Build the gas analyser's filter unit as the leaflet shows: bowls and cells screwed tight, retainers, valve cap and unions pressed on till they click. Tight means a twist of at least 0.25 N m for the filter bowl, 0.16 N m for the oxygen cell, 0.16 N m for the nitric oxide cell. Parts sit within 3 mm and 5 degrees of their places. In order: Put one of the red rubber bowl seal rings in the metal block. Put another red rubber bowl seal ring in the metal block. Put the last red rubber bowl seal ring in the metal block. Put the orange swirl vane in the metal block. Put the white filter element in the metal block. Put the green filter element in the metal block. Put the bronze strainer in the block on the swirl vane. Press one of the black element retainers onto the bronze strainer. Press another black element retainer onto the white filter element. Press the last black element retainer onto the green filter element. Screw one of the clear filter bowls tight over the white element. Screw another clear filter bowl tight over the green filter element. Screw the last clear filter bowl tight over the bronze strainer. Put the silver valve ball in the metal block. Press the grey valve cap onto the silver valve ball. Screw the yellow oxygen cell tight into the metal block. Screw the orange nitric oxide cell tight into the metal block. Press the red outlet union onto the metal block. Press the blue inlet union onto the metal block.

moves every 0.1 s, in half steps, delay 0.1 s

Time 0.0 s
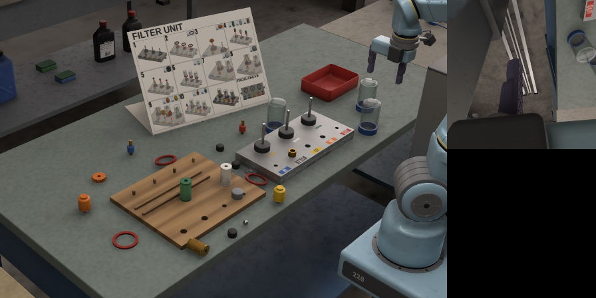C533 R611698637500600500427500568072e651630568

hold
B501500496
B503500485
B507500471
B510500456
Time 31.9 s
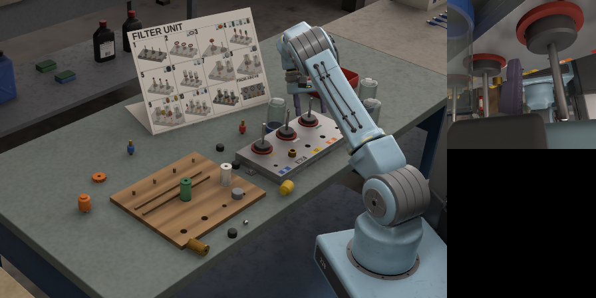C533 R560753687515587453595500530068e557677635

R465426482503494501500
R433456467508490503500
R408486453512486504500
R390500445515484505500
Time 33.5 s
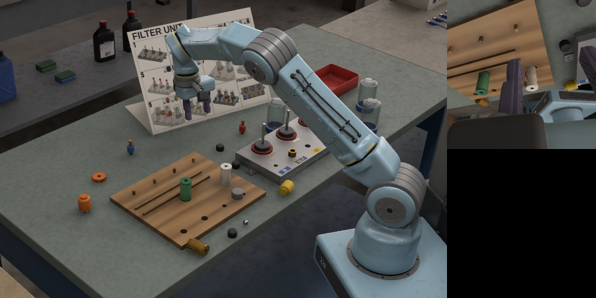C533 R479737644508599491574500567053e527663590

R385502445512484513500
R386508447512484513500
R385520445512484513500
R388550446510484513500
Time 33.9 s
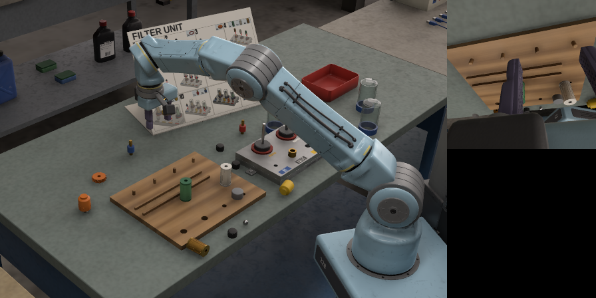C533 R455738632500600500565500576053e519670583

R388578446510482513500
R392592451510484513500
R402594453509486512500
R434570470506490509500
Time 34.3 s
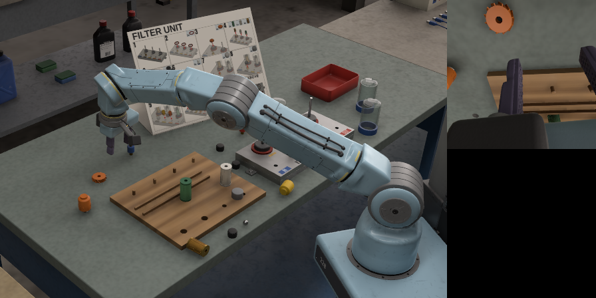C533 R431752619490599507555500583053e508688579

R464542484503494507500
R486516497
hold
R501502502
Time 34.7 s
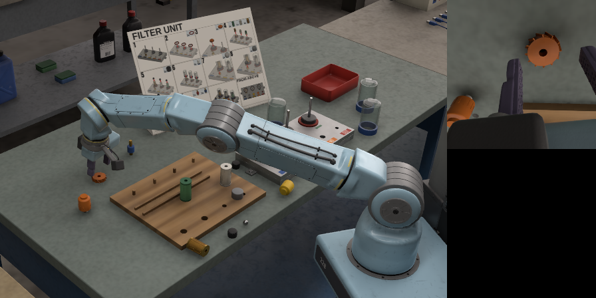C533 R421763614485598509551500586053e504700579

hold
R500502500
R504512500
R506524500
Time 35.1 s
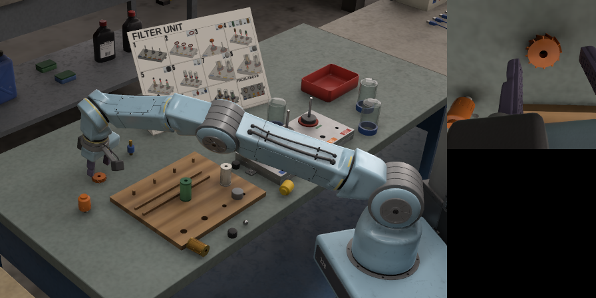C533 R421763614485598509551500586053e504700579

R504528500
R503526503
R503516503
hold
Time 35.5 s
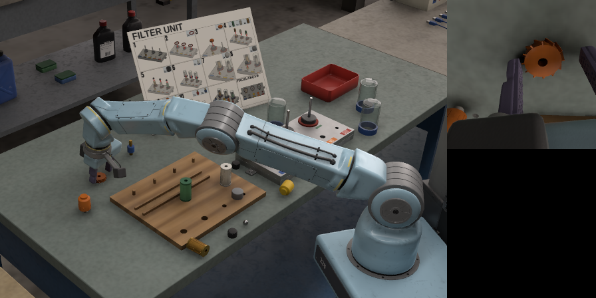C533 R422769615485598509551500586053e503700578

hold
R500500500500500500492
hold
hold
hold
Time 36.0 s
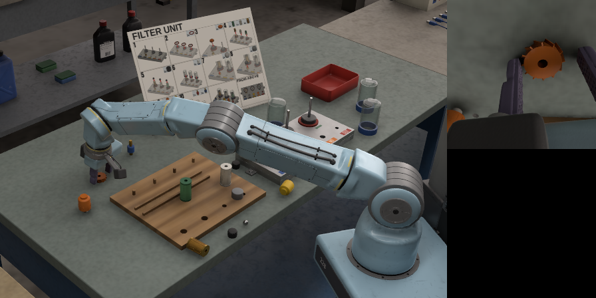C533 R422769615485598509551500586047e503700578

R500500500500500500484
hold
hold
hold
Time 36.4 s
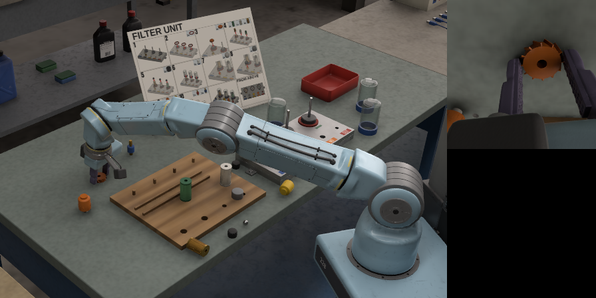C533 R422769615485598509551500586038e503700578

hold
hold
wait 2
R501486502
R505466502
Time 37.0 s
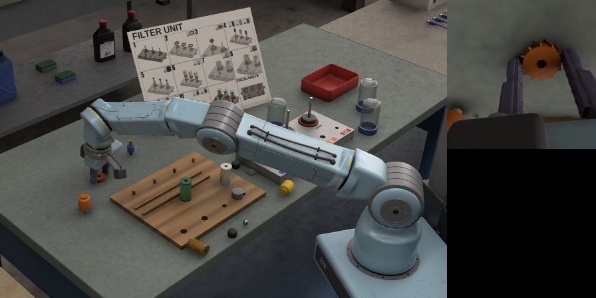C533 R422769615485598509551500586038e503700578

R526436507500502500500
R550414512
R575408520500504500500e543386478
R590414524499506498500
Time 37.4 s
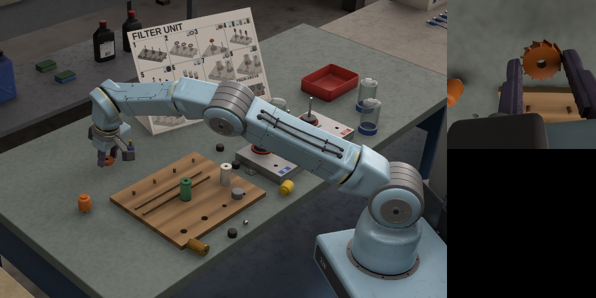C533 R430754617484598509552500585038e507687577

R602422528499506498500
R612432533499506498500
R618454532499506498500
R618480532501506497500
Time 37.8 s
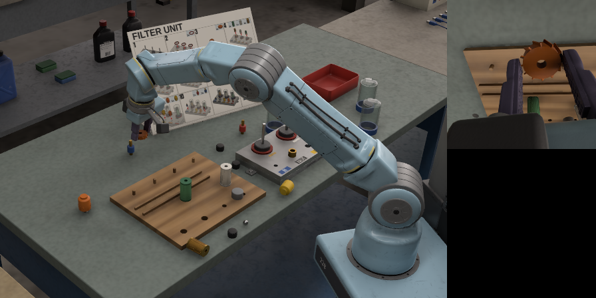C533 R452738624485598510556501583038e521663574

R617496535501506497500
R616502536500506500500
R617500533500506500500
R619500534499508498500
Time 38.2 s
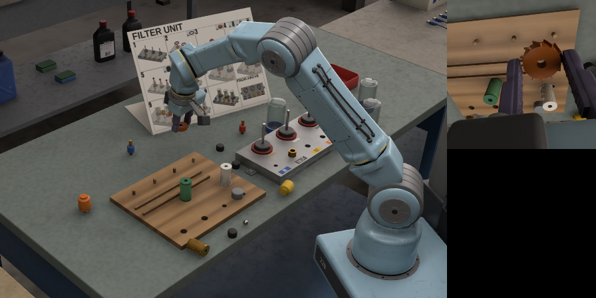C533 R477737632486598511560500580038e535649575

R617500533499506498500
R614502532500506500500
R615500534500506500500
R616500536499506498500
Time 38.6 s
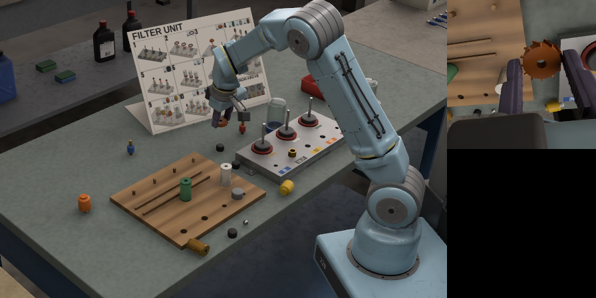C533 R503737640486598511564500577038e548641579

R610500531499506498500
R599500527500506500500
R573504520
R539510512500502500500
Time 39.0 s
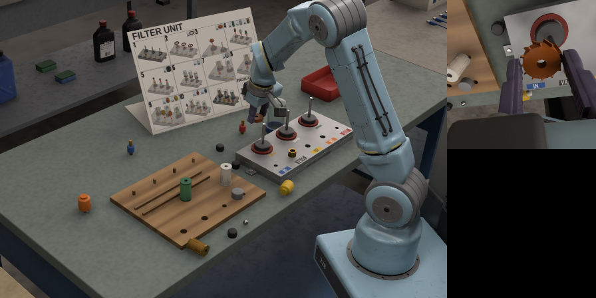C533 R525737647487598511567500574038e559636583

R515510505
hold
hold
hold
hold
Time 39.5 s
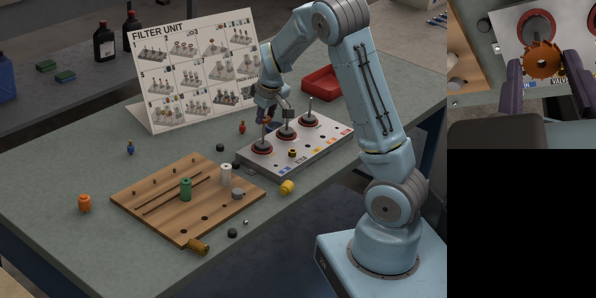C533 R528738648487598512568500574038e561635585

R500504500502500499500
R502510499
R502512499
R500514500
R500520500
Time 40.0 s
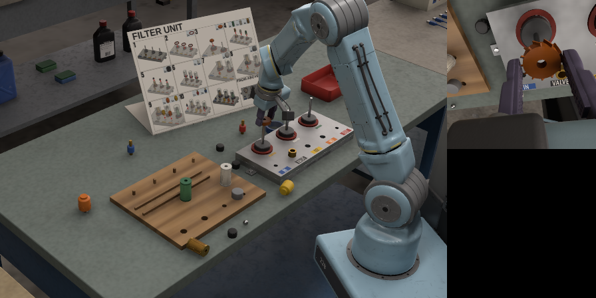C533 R529740648487598512568499574038e561636585

R500530500
R500550500
R500566500e474526532
R500558500e477524529
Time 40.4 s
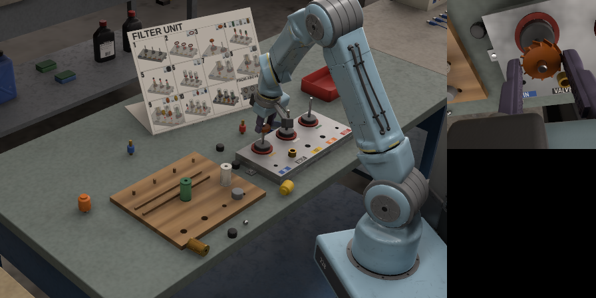C533 R529747648487598512568500574038e558638588

R500538500501500502500e487514520
R500518500e496506510
Re500502504
hold
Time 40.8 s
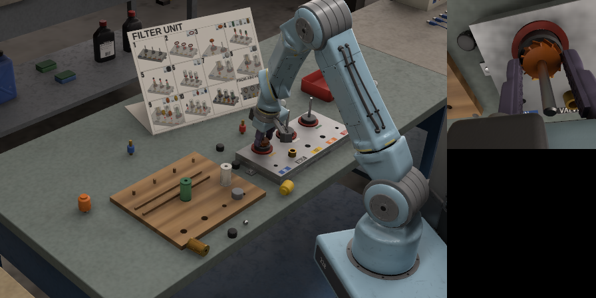C533 R529756648487598513568500574038e554642593

hold
R499500498500500500514
R497500499500500500509
R497500499
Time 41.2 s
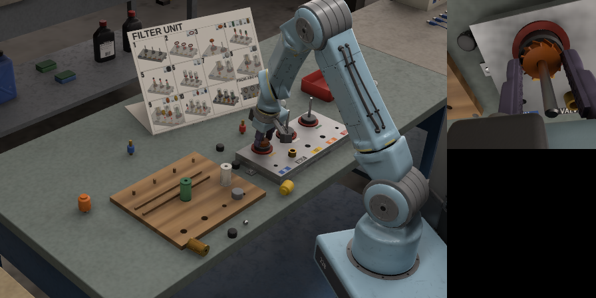C533 R529756648487598513568500574040e554642593

hold
hold
hold
hold
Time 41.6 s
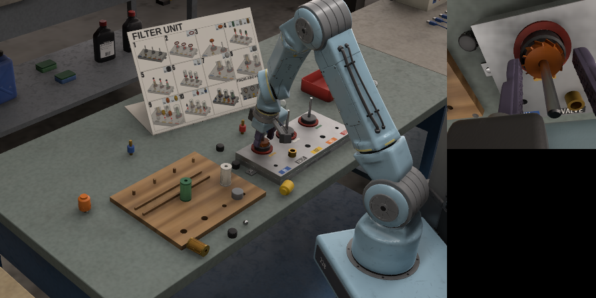C533 R528756648487598513568500574047e554642593

hold
R500486500
R500468500
R501440497
R499422496499500498494
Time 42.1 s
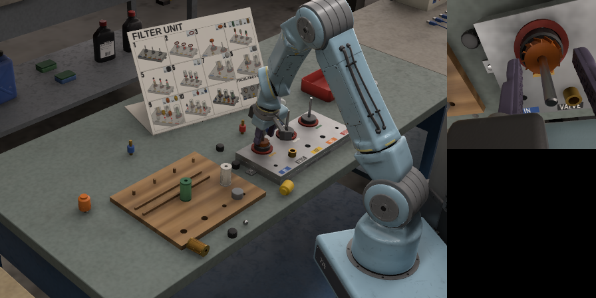C533 R528753648487598513568500574047e555641591

R489426483
R475446465496500495500
R457472440493500492500
R441494418490500491500
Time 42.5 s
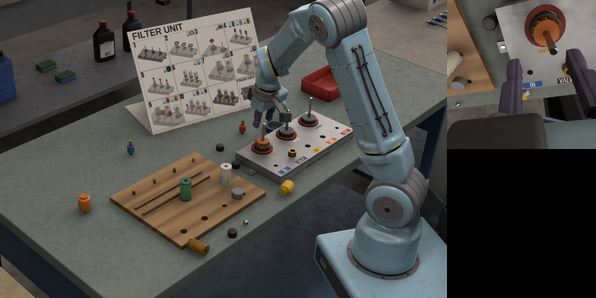C533 R526738644488599512568500573041e559635581

R432506406490500491500
R434512406490500491500
R439534412490500491500
R445554421490500491500
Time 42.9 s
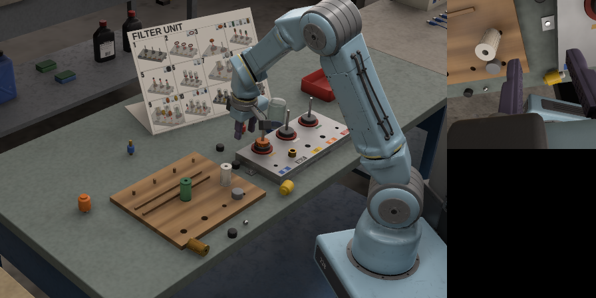C533 R513738625495600505568500573041e554635571

R462550448493500494500
R481532473
R494516490
hold
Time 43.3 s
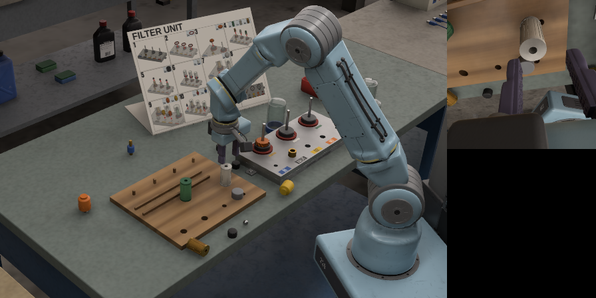C533 R505748612500600500568500573041e545640568

hold
hold
R500508500499500498500
R499520498
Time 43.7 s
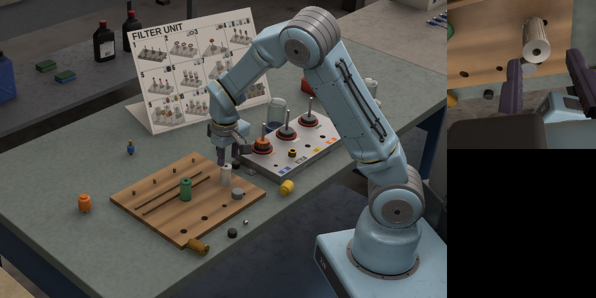C533 R504749612500600500568500573041e545640568

R498540501
R501552502
R503546503
R503528501
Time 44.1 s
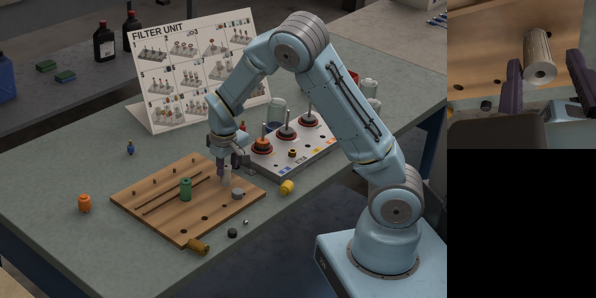C533 R505758612501600500568500573041e540644571

R503512501
hold
hold
R500498500500500500478
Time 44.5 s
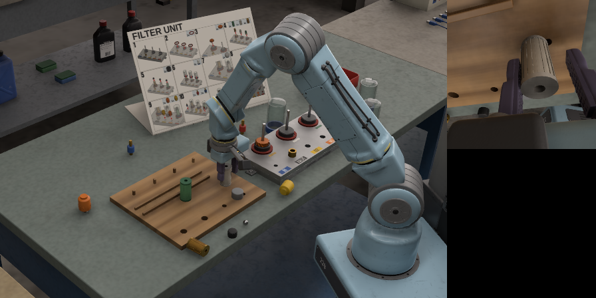C533 R505760612500600500568500573041e538645572

hold
hold
hold
hold
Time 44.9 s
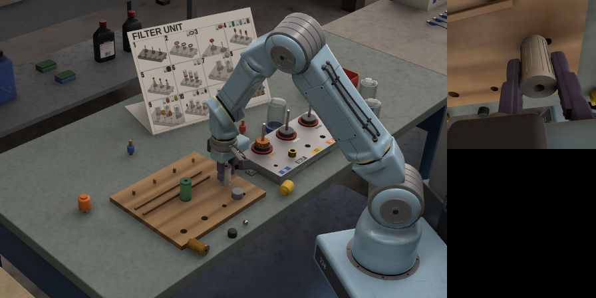C533 R505760612501600500568500573027e538645572

hold
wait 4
R500486500
R504468505
R517440521
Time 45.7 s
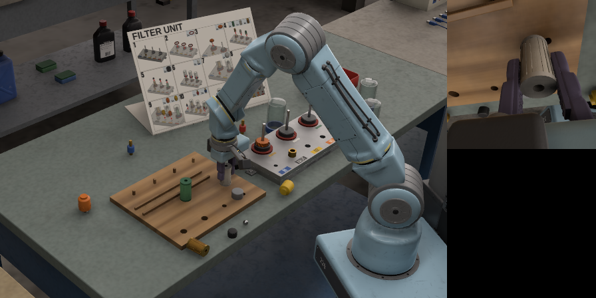C533 R505759612501600500568500573027e539645572

R532416541
R551406563
R566408584500500500500
R573434591
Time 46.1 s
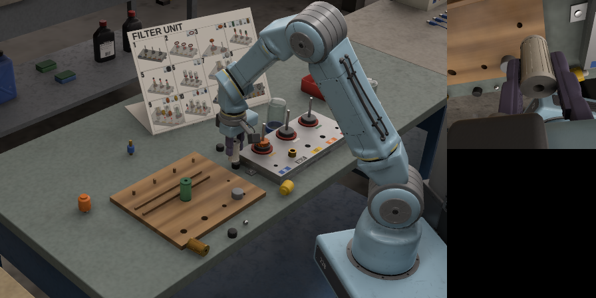C533 R511742621500600500568500573027e550638572

R575460595
R575484595
R575496597
R575500595
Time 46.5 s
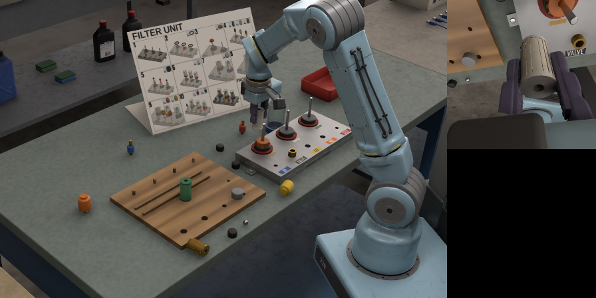C533 R527732641500600500568500573027e558636580

R574500593
R568500585
R559502571
R536506546
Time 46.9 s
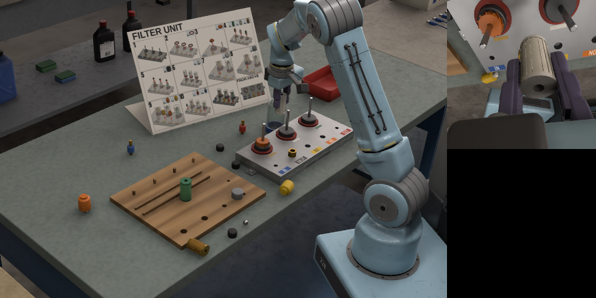C533 R542732662500600499568500574027e560639593

R517510521
R506508509
R501502502
hold
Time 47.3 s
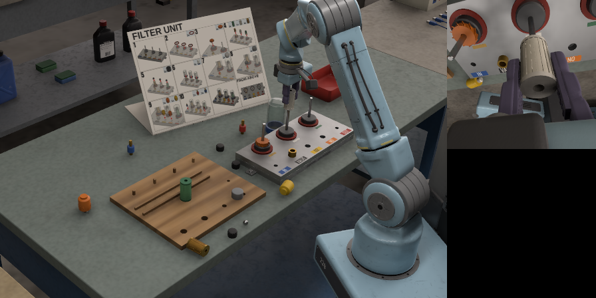C533 R547734668500600500568500573027e561641599

hold
R500504500
R498510501
R498512501
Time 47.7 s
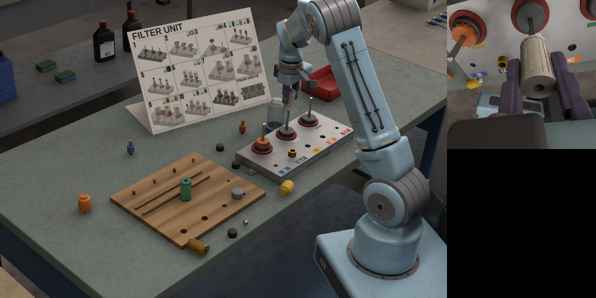C533 R547734668500600500568500573027e561641599

R500512500
R502518499
R500532500
R498552501
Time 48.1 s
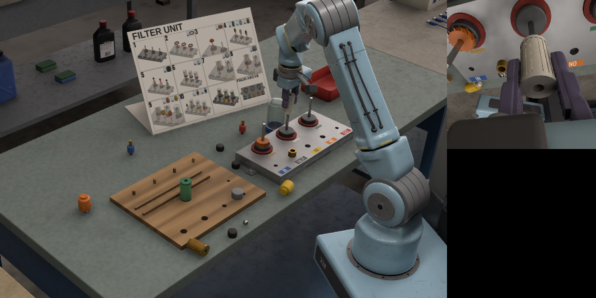C533 R547738668500600500568500573027e560643600

R500566500
R500558500
R500538500
R500518500
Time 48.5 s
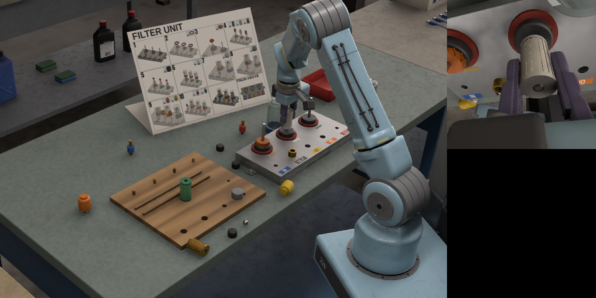C533 R547750668500600500568500573027e557647605

hold
hold
R497500499500500500515
R497500497500500500509
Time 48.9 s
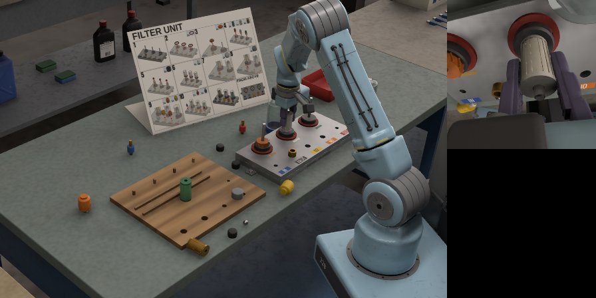C533 R547752668500600500568500573027e556648606

hold
hold
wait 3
R500484500
R500466500
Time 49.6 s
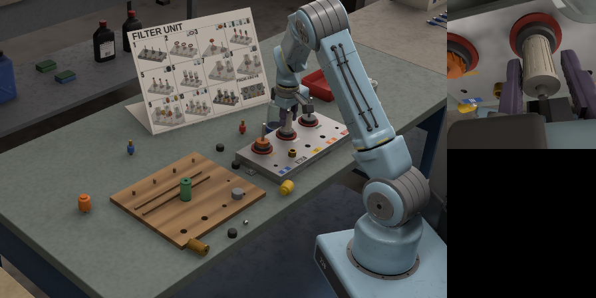C533 R547752668500600500568500573036e556648606

R500444500
R499432496500500500504e508476467
R487450484e501480465
R468478468
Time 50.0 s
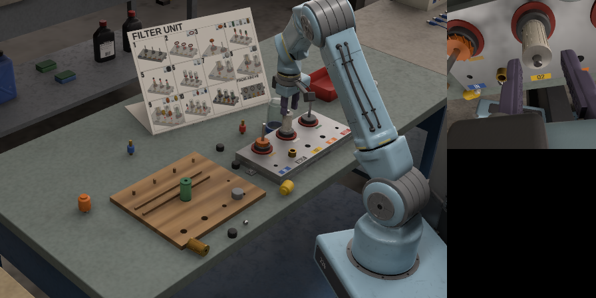C533 R547741668500600500568500573036e558644601

R445496444
R426498424
R417500411
R414502409
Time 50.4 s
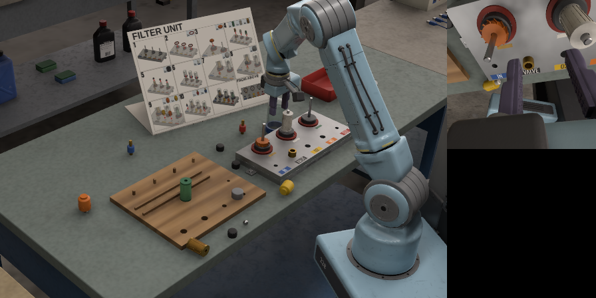C533 R536737656500600500568500573040e556640591

R415502411
R415500411
R414500409
R417500411
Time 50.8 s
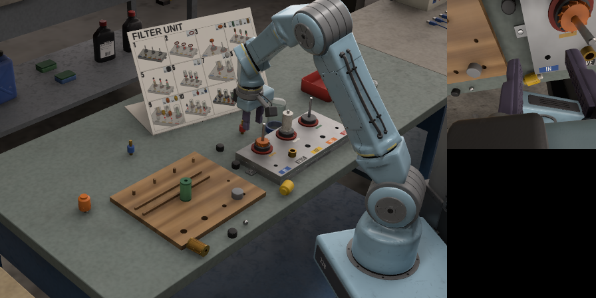C533 R518738636500600500568500573040e551638579

R412500410
R415502411
R415502411
R416508413
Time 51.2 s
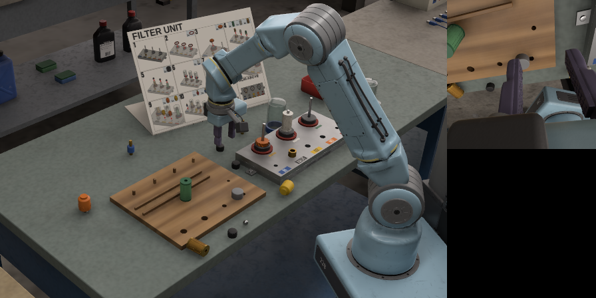C533 R500738616500600500568500573040e546639568

R419530416
R429552425
R452550450
R474536474
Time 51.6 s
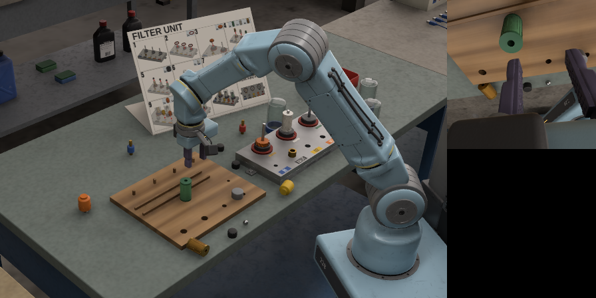C533 R483744598501600500568499573040e537645559

R490516491
hold
R500500500
hold
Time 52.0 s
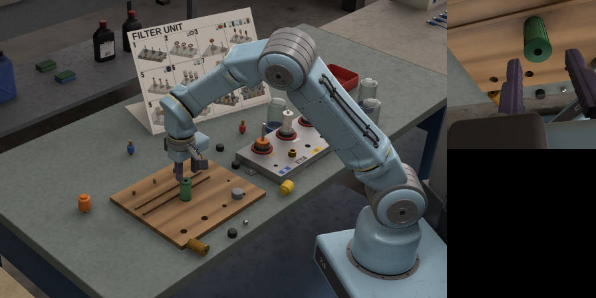C533 R480749594500600500568500573040e534647558

R500502500
R501508502
R501520502
R500540500e480518499
R500552500e472524500
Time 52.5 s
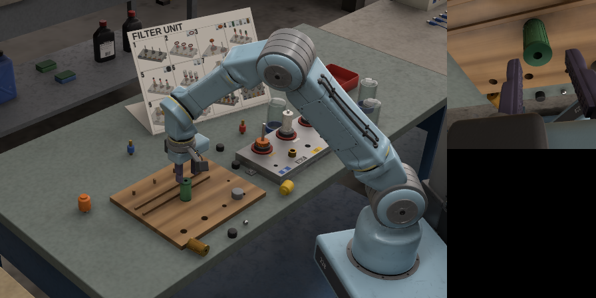C533 R480751594500600500568500573040e533648558

R503546501
R503528503
R503512501
hold
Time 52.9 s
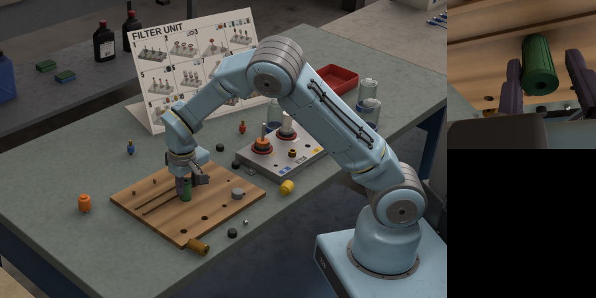C533 R480760595500600500568500573040e528652559

R500500500
R500500500500500500479
hold
hold
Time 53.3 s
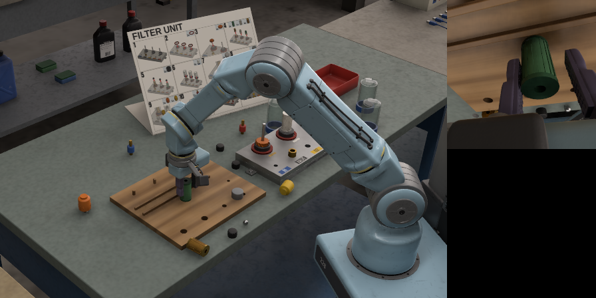C533 R480760595500600500568500573037e528653559

hold
hold
hold
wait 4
R500484500
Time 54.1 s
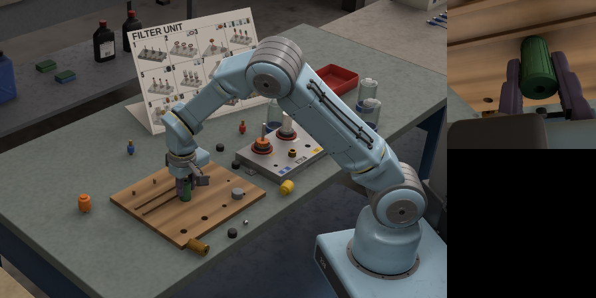C533 R480760595500600500568500573028e528653559

R501466504
R514436514
R529414529
R552402555
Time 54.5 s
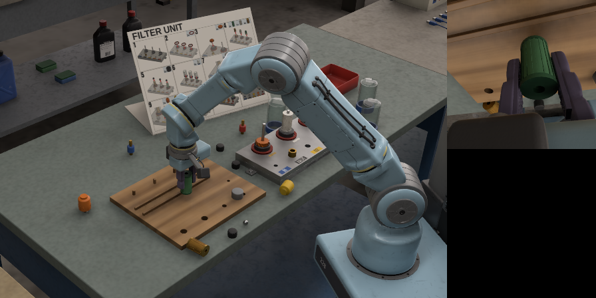C533 R481753596500600500568500573028e532649559

R571408575
R584434587
R587464588
R585488589
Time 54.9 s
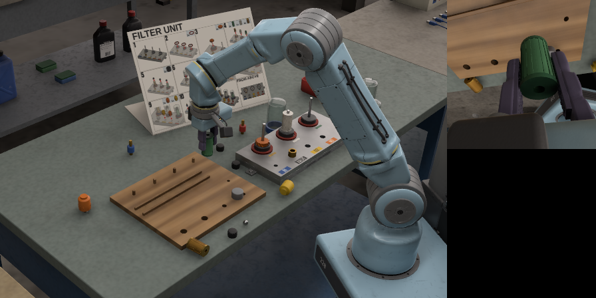C533 R495734611500600500568500573028e546639565

R586496591
R585500589
R585500589
R585500589
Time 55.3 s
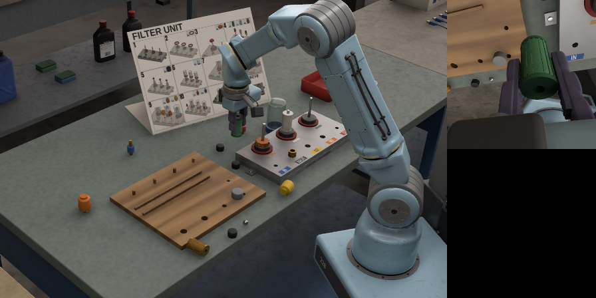C533 R513732631500600500568500574028e553636574

R585500589
R583500589
R585500589
R585500589
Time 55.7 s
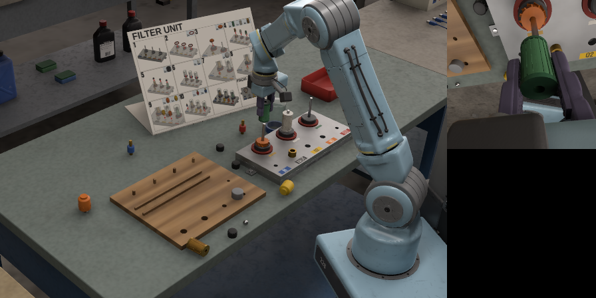C533 R531732651500600500568500574028e557638586

R585498589
R586498591
R585500589
R578500583
